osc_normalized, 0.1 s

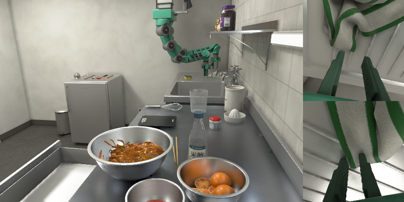R 435 79 894, 0 0 -100, 66 -75 0, 21. L 546 195 961, 0 0 -100, -100 1 0, 34. Base. Camera 332 -2599 1360, -19 94 -27, 98 19 -3

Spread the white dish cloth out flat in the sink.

[0.008, -0.008, -0.005, -0.005, -0.005, 0.000, 0.84, 0.000, 0.000, 0.000, 0.000, 0.000, 0.000, 0.34, 0.000, 0.000, 0.000]
